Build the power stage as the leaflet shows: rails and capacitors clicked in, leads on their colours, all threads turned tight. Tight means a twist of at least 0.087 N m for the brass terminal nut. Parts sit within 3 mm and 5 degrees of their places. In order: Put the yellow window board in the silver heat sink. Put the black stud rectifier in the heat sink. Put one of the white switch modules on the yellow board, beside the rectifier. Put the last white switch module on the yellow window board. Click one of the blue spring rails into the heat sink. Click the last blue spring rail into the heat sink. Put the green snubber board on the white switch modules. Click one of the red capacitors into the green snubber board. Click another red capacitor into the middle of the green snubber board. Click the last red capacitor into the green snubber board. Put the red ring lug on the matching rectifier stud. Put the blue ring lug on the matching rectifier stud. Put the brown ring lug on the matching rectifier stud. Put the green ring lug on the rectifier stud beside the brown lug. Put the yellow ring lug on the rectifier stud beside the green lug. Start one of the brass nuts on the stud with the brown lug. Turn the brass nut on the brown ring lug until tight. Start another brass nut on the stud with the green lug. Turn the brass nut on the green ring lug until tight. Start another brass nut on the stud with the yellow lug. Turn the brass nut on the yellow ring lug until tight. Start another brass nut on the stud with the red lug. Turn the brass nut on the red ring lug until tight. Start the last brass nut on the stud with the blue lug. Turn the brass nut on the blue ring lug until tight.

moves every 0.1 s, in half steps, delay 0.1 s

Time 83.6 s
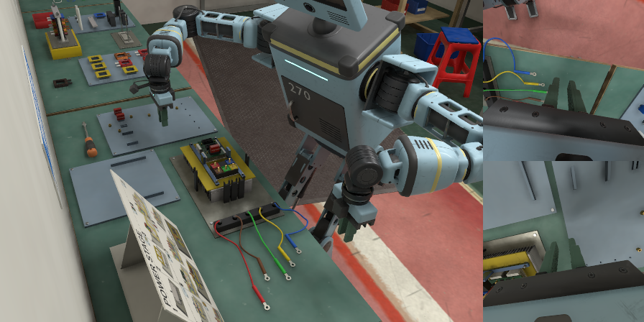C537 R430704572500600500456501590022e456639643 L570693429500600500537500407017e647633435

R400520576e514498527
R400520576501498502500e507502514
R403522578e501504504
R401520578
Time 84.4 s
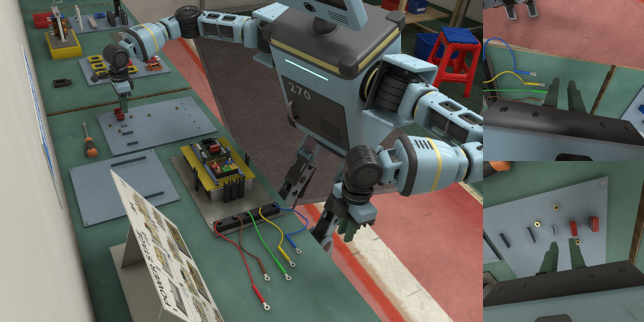C537 R391712603500600500455500590022e456641643 L570693429500600500537500407017e647633435

R479504512
hold
hold
hold
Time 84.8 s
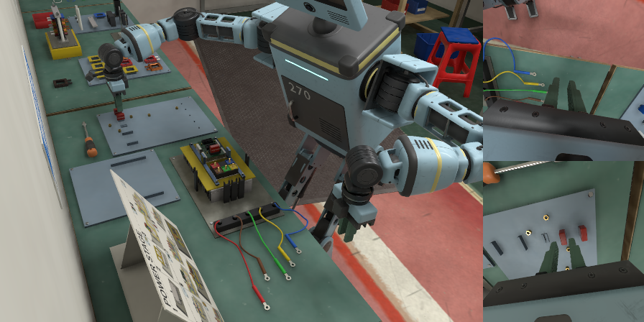C537 R389712604500600500455500589022e455641642 L570693429500600500537500407017e647633435

R500520500500502500503
R500538500502504499500
R499544498
R499536498
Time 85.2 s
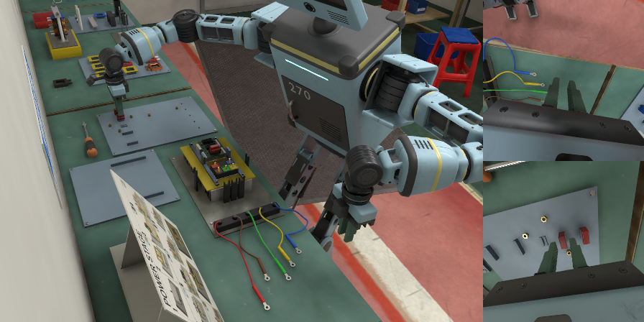C537 R389718604500600501457499590025e454643640 L570693429500600500537500407017e647633435

R500522500
hold
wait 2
R500500500500500500475
hold
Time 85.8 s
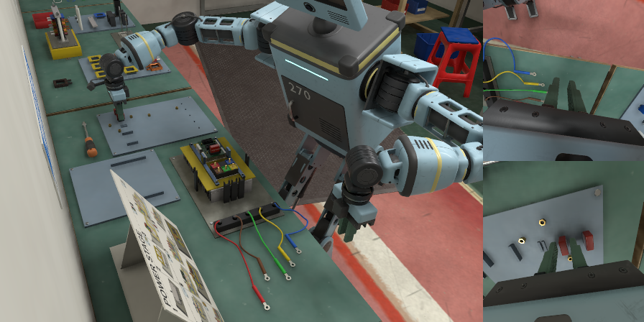C537 R389721604500600501457499590025e454645639 L570693429500600500537500407017e647633435

hold
hold
hold
hold
R500488500
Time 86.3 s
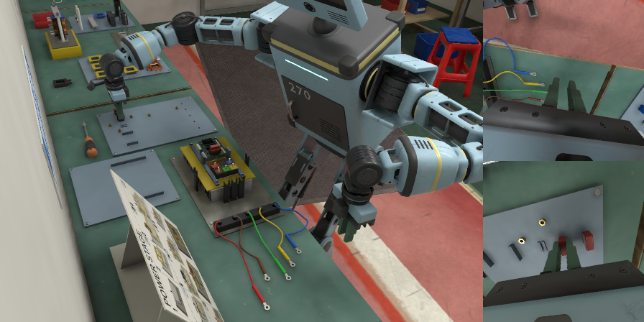C537 R389721604500600501457499590012e454645639 L570693429500600500537500407017e647633435

R502468499e503482509
R514454491e504476516
R534452475
R559460457
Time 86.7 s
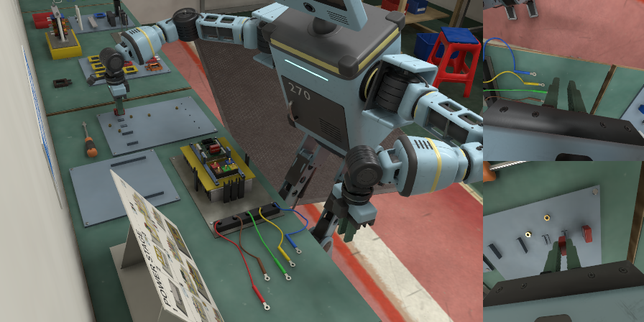C537 R394711600500600501457499590012e455641643 L570693429500600500537500407017e647633435

R583472440
R596478429
R601480425
R601480427e501490502
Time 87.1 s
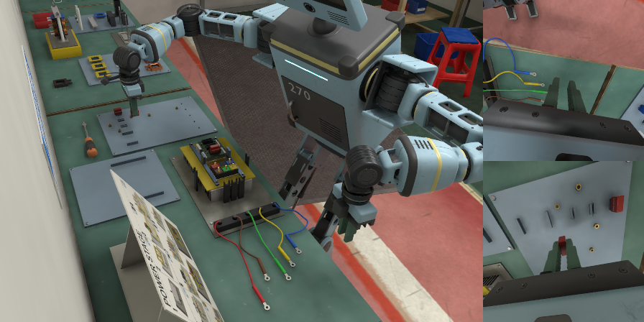C537 R415707585499600501457499590012e458639647 L570693429500600500537500407017e647633435

R604480424
R603480425
R604482424
R603480425
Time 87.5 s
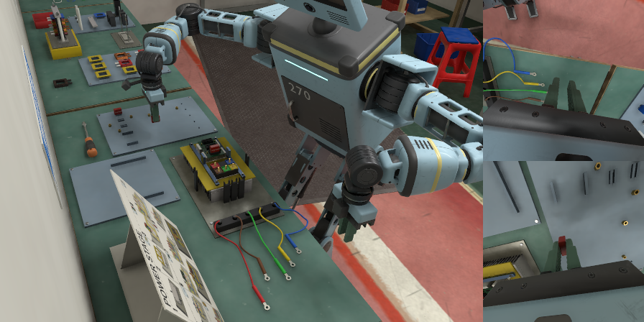C537 R435703570499600501457499590012e456638644 L570693429500600500537500407017e647633435

R603480425e477492449
R601480425499500498500e476488439
R603480425e475490426
R601480425e477494413
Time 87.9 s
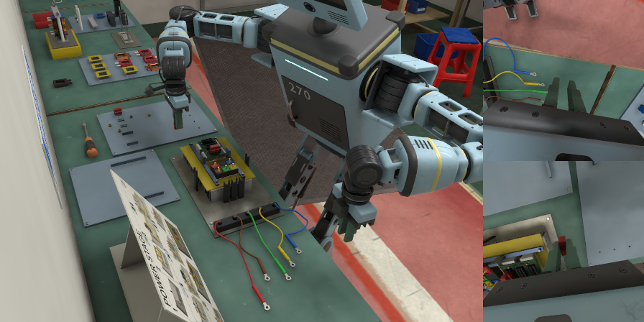C537 R458698554500600501457499590012e450636630 L570693429500600500537500407017e647633435

R599480426e481492405
R593482433
R578486444
R554500461
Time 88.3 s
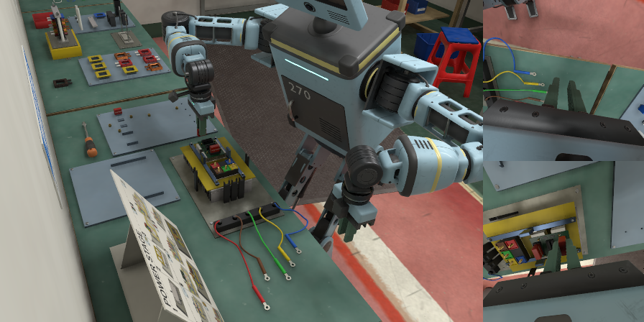C537 R477694539500600501457499590012e447635609 L570693429500600500537500407017e647633435

R529516479
R510522492
hold
R500502500
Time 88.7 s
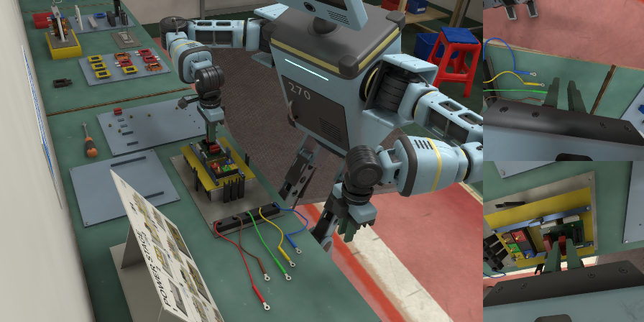C537 R481697536500600501457499590012e447637605 L570693429500600500537500407017e647633435

hold
hold
R500508500
R500518500498502501500
R500520500
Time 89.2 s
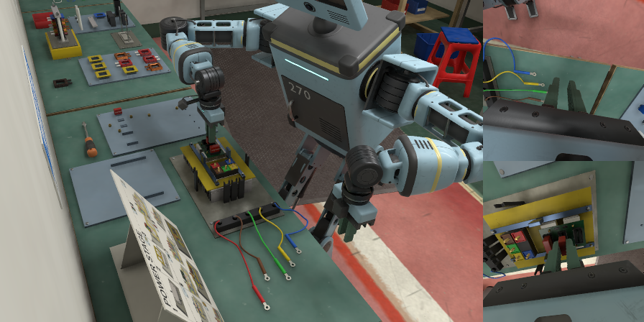C537 R481699536500600500457500590012e447638605 L570693429500600500537500407017e647633435

R500518500
R500518500
R500524500
R500530500e501506496
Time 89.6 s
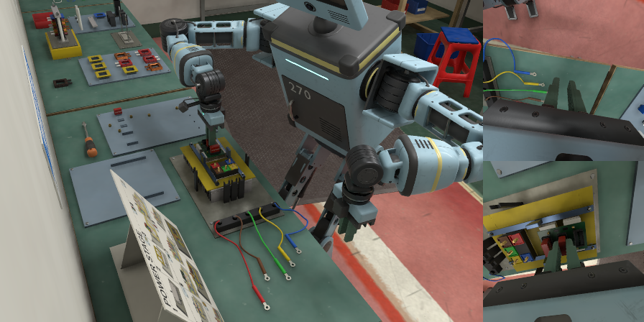C537 R481701536499600500458500591012e447639605 L571693429500600500537500407017e647632435

R500530500e501508496
hold
R500522500
R500512500
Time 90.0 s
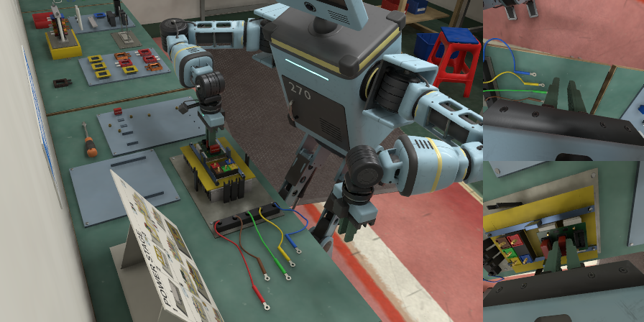C537 R481702536500600500457500591012e447639605 L570693429500600500537500407017e647633435

R500504500
R500502500
hold
hold
hold
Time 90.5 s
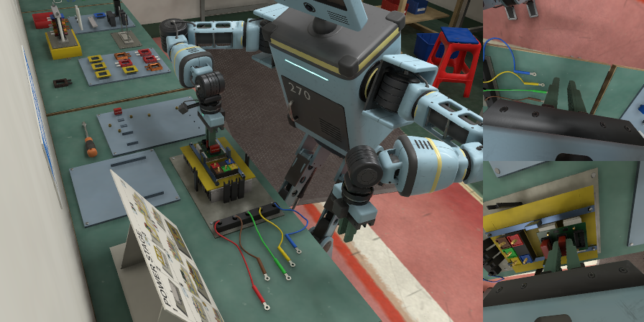C537 R481702536500600500457500591012e447639605 L570693429500600500537500407017e647633435

R500500500500500500510
hold
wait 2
R500498500
R498480501
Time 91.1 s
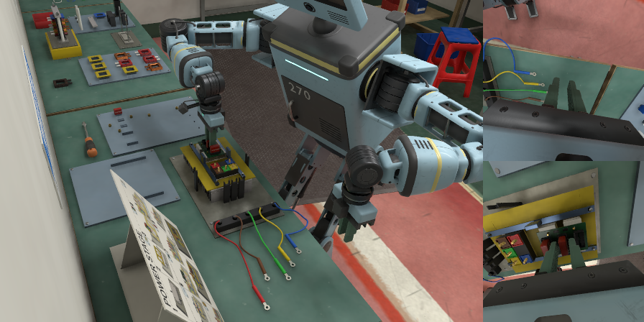C537 R481702536500600500457500591022e447639605 L570693429500600500537500407017e647633435

R495460504
R480458516
R460472531
R432492552
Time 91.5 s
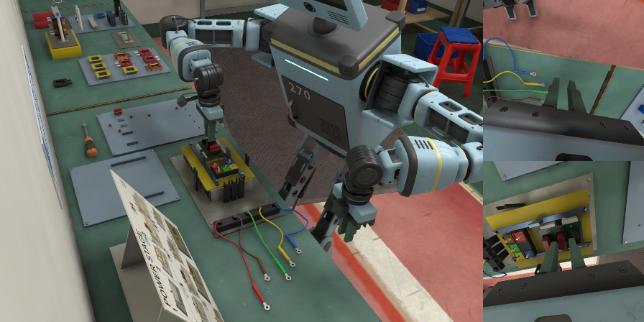C537 R478695539500600500457500591022e447635611 L570693429500600500537500407017e647633435

R413510570e513500600
R403520580500498500500e520502603
R399522579e525506593
R399522579
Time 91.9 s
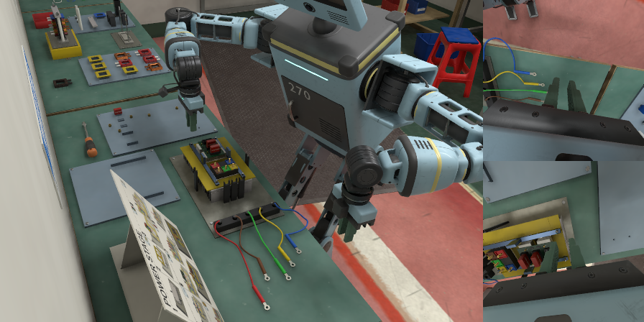C537 R459697554500600500457500590022e451636633 L570693429500600500537500407017e647633435

R400520581
R400520581
R398522582
R399522579503498501500
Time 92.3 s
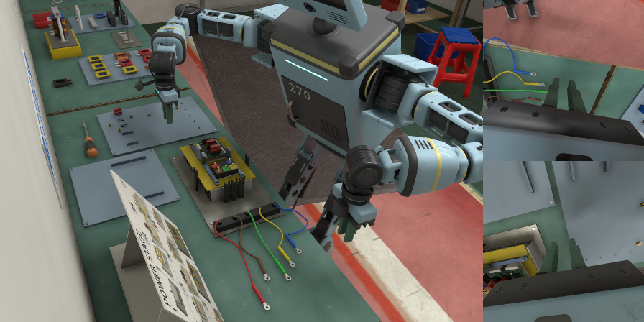C537 R437701572500600499457501590022e458638647 L570693429500600500537500407017e647633435

R399520579
R397520580e511498517
R399520579e505498507
R397520580500498500500e499502496
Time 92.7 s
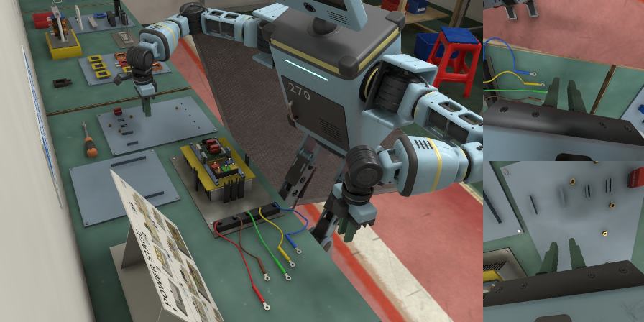C537 R414706590500600500456500590022e460638651 L570693429500600500537500407017e647633435

R399522579500498500500e489504483
R403520573
R410518569
R432514552
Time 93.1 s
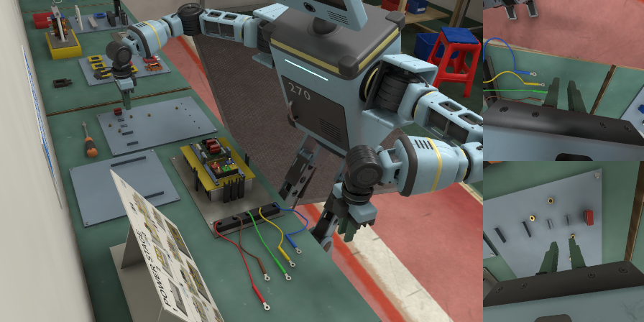C537 R391711609501600500456501590022e457640645 L570693429500600500537500407017e647633435

R455508533501498502500
R477504513
hold
hold
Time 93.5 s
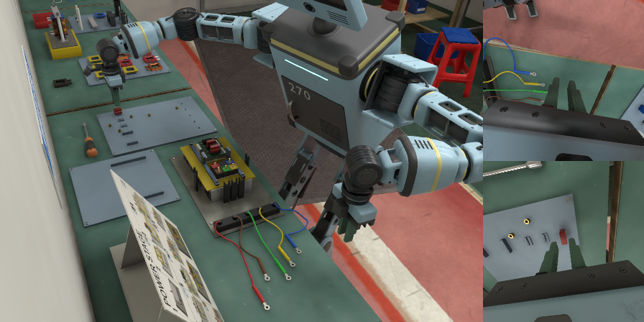C537 R384712614500600500455500589022e455641641 L570693429500600500537500407017e647633435

hold
hold
hold
R500518500500502500503
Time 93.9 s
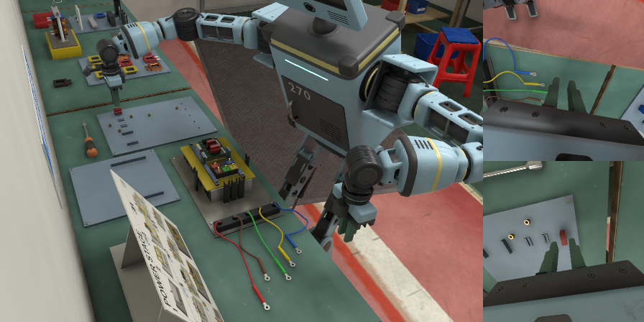C537 R384712614500600500455500589022e455641641 L570693429500600500537500407017e647633435

R501538502500504500500
R503544501
R500536500
R500522500
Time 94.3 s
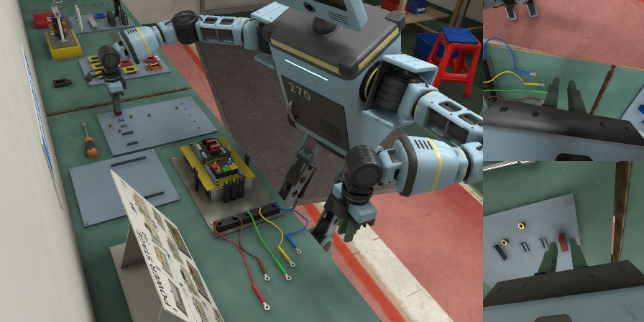C537 R384720614500600500456500590025e454644639 L570693429500600500537500407017e647633435

hold
hold
hold
R500500500500502500475
hold
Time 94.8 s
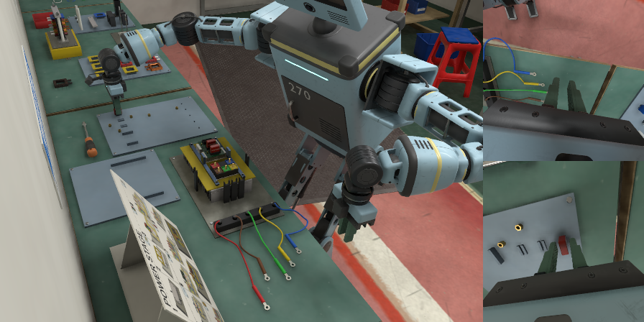C537 R384721614500600500456500590024e454645639 L570693429500600500537500407017e647633435

hold
hold
R500496500 L497502499500498500500
R502478499 L483508493500484500500
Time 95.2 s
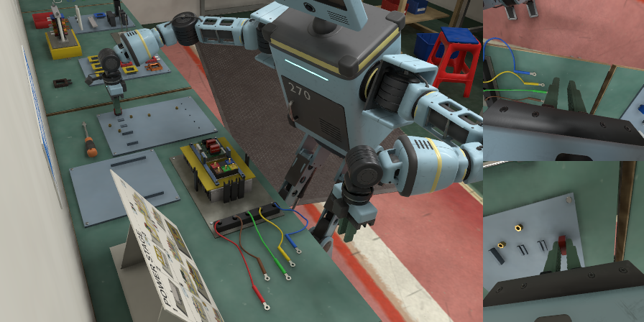C537 R384721614500600500457500590012e454645639 L570693429500600500537500407017e647633435

R505456496 L465518485500466500500
R520440484 L437532474500444500500
R540436469 L417542464500424500500
R568452448e521474541 L403548461500410500500e395502474
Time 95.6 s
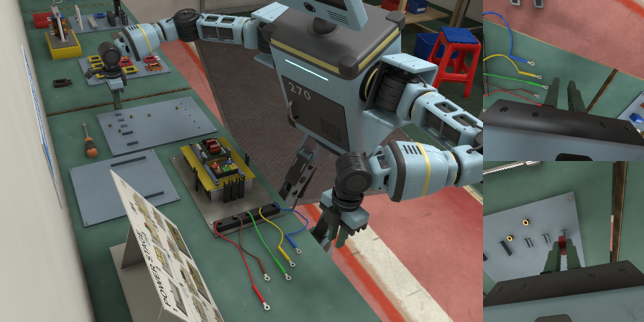C537 R389709610499600500457500590012e457640645 L557700424501600500571500430017e633633430

R592472431 L398550458501404502500e387504481
R603482425 L397552456499404503500
R606484423 L396552454498404501500
R606484421 L400548458498408501500
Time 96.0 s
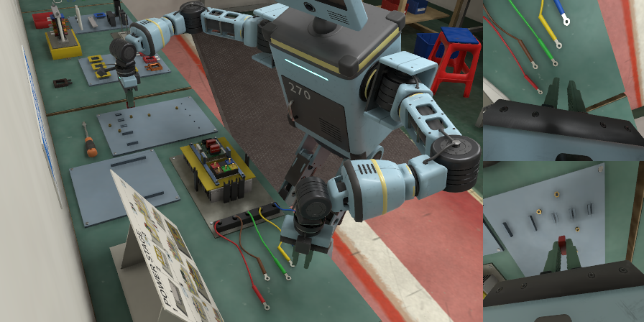C537 R407704597499600500457499590012e461638652 L538710416500600501599500485017e608636428

R605486420 L407546461499414503500
R606486421 L430534472499436503500
R606486421e485494476 L457520481498460501500
R606484421e479490465 L480508490498480501500
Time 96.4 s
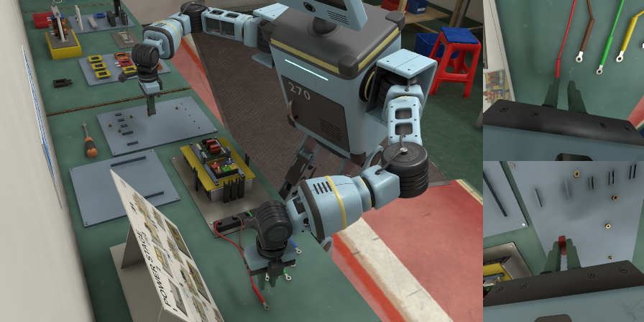C537 R433700577499600500457499590012e459637650 L519719409500600501590499543017e590642431

R606484421e474494452
R604486422e471496443
R603486420e468494429
R604484422499502498500e469494415 L499502498500500500500
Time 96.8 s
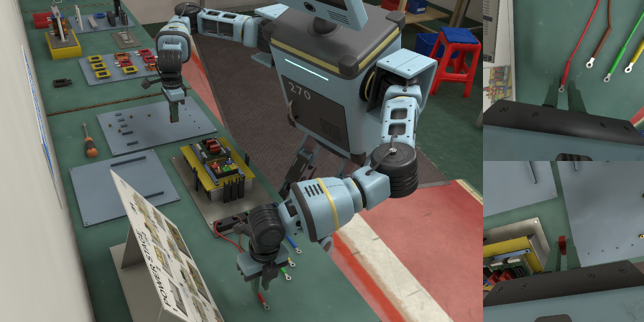C537 R453697562499600500457500590012e453636636 L519719408500600500589500545017e589642431

R601484425e473494408 L499500498
R591488433e478494410
R572496446e486496420
R543508467498500501500
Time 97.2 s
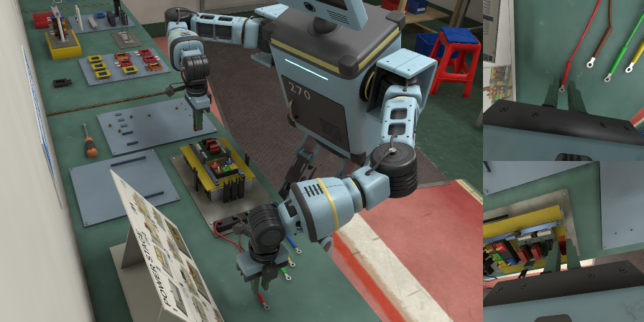C537 R476695545500600500458500591012e448635617 L519719408500600500589500545017e589642432

R520520484
R505518496
R500506500
hold
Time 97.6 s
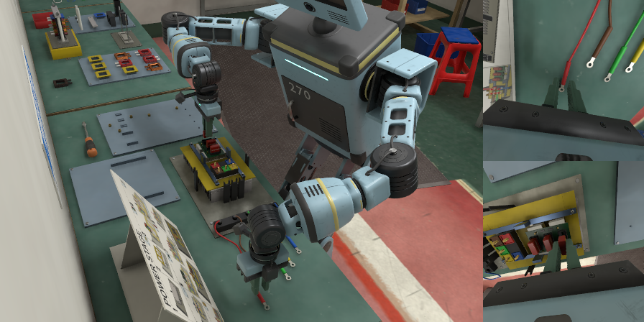C537 R478697543499600500458500591012e447636614 L519719408500600500589500545017e589642432

R500500500
R500502500 L502502499
R500510500 L504516499
R500516500 L507532495
R499518498 L505540496
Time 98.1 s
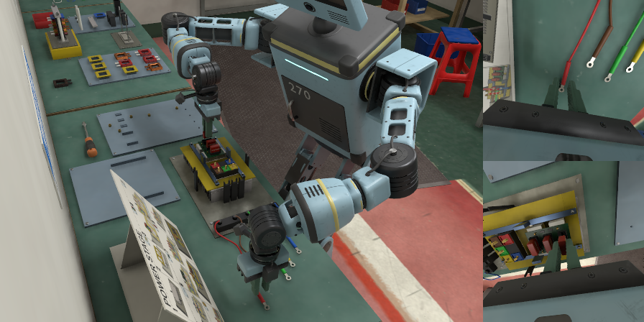C537 R478699544500600500458500591012e447637614 L519723408500600500589500545017e589644432

R499518498 L503534497
R500518500 L502522499
R501522502
R500526500
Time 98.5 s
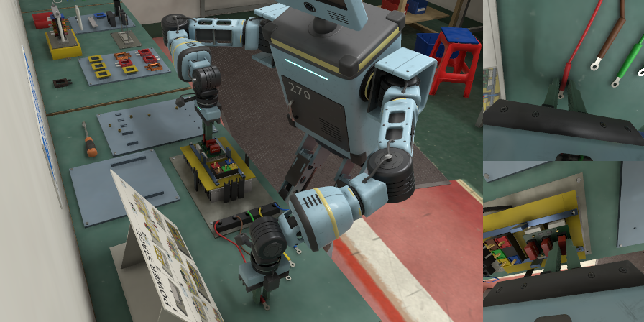C537 R478701543499600499458500591012e447638614 L520728408500600500589500545017e588647432

R500526500 L498500501
hold
R501520502
R501512502
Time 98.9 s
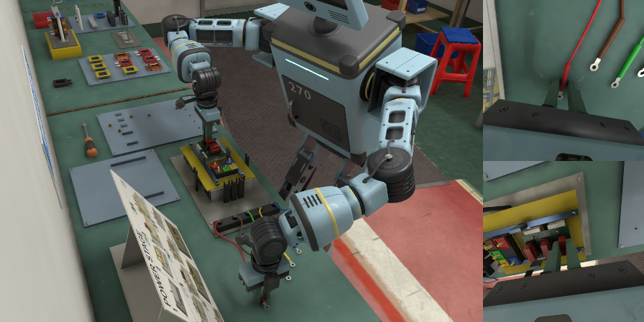C537 R478702543499600500458500591012e447639614 L520728408500600500589500545017e588647432

R501502502
R501500502
hold
R500500500
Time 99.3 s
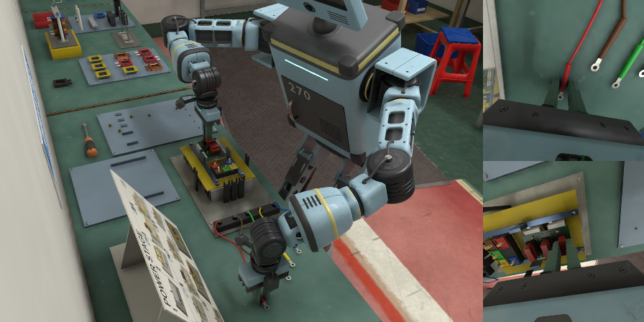C537 R478702543500600500458500591012e447639614 L520728408500600500589500545017e588647432

hold
R500500500500500500510 L500500500500500500483
hold
hold
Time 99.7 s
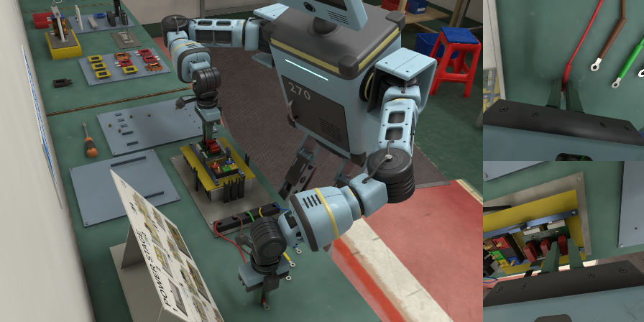C537 R478702543500600500458500591022e447639614 L520727408500600500589500545008e588646432

hold
R500498500 L500498500
R500480500 L500480500
R498462501500496500500 L499462503500504500500
R492456507500482500500 L490454512500518500500
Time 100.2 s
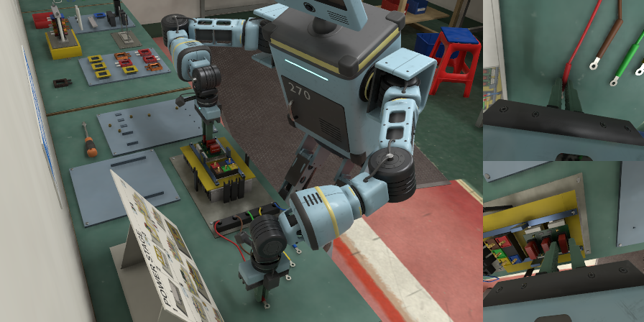C537 R478698543499600499457500590022e447637614 L520723408500600500590500544008e589644432

R483460517500466500500 L482458526500538500500
R470476528500440500500e506484540 L467470544500564500500e480478503
R462492537502418499500e508492550 L456484556499584498500
R459498540502410499500e510500556 L450490563499590498500
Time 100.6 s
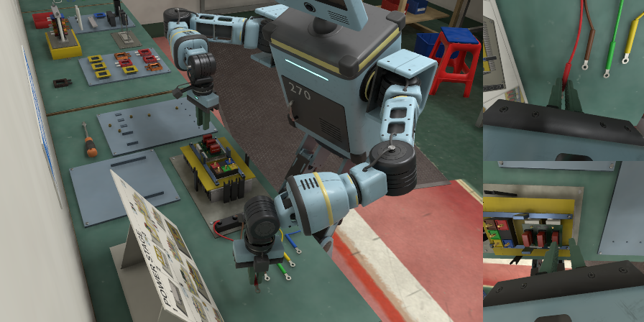C537 R471692550500600500418500558022e449634623 L512716418500600500600500492008e586640432

R457500541500408500500e513502555 L452492562500592500500
R457500539500408500500e515500552 L453492559500592500500
R457500539500408500500 L453492559500590500500
R459498538500408500500 L453492559500590500500
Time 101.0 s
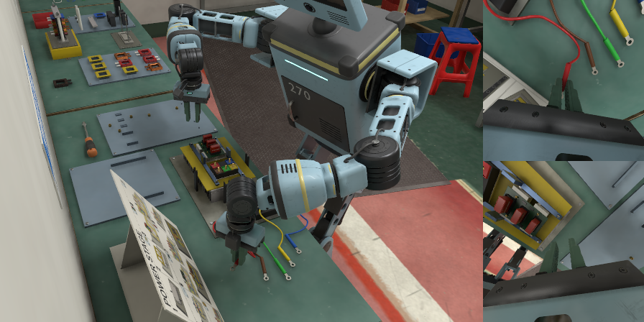C537 R463692558500600499400500501022e452634634 L503714430500600500578500437008e577640436

R457500541502408499500 L454494561499592498500
R457500541500406500500 L453492559499592498500
R459500540500408500500 L453492557500590500500
R459500540500408500500 L453492559500590500500
